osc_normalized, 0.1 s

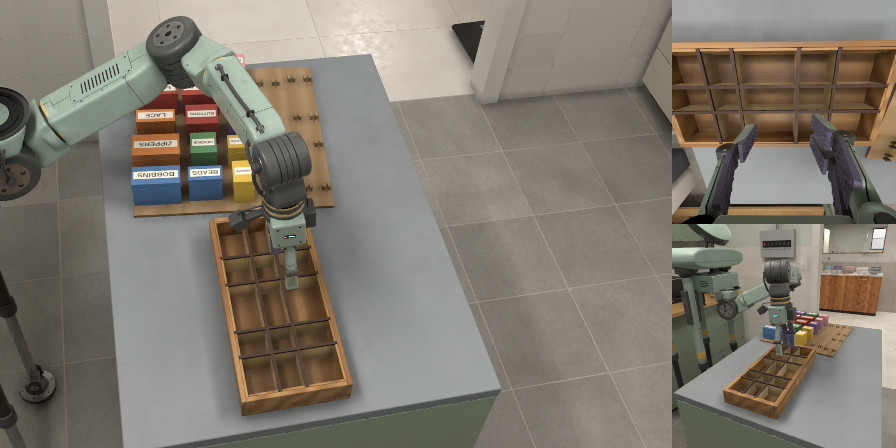R 673 -285 999, 7 0 -100, 2 100 0, 67. Base. Camera 462 -1129 2136, 21 61 -76, 97 -23 8

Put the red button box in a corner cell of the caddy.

[-0.038, 0.175, 0.001, 0.002, 0.011, -0.005, -0.12, 0.000, 0.000, 0.000]
